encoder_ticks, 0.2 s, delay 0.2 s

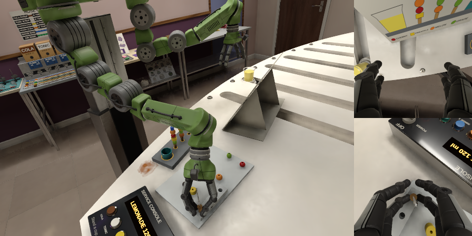R joints -1 22 36 31 121 93 -45, 663 -315 49, 20 -50 -84, -93 -38 0, 9, tips 19 -12 146, 18 13 146, -18 14 147, -18 -13 147. L joints 34 -6 94 31 75 -165 115, 447 442 242, 0 0 -100, -28 -96 0, 126, tips 18 74 147, 18 -74 147, -18 -74 147, -18 74 147. Torso joints 832. Base. Camera 881 -604 595, -55 65 -52, 80 58 -14
2038,2296,2462,2397,3429,3101,1536,9,19,-12,146,18,13,146,-18,14,147,-18,-13,147,2433,1981,3113,2398,2902,173,3357,126,18,74,147,18,-74,147,-18,-74,147,-18,74,147,832,0,0,2048

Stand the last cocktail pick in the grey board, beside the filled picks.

2036,2275,2510,2410,3413,3147,1498,0,19,0,142,18,-4,139,-18,-4,139,-18,4,139,2433,1980,3114,2398,2903,173,3357,126,18,74,147,18,-74,147,-18,-74,147,-18,74,147,832,0,0,2048
